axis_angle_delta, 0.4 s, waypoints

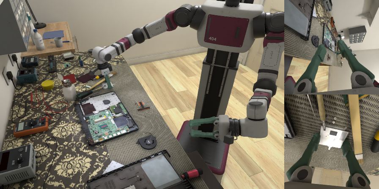R 256 -603 768, -10 10 -99, -71 -71 0, 61. L 585 1 925, 22 -95 -22, 4 -21 98, 34. Camera 1186 80 1502, -73 -35 -59, -43 90 -1

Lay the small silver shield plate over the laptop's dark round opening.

right position: 0.5 1.2 3.3; rotation: -0.38 -0.92 -0.01 0.5; gripper: 5.0
left position: 0.0 0.0 0.0
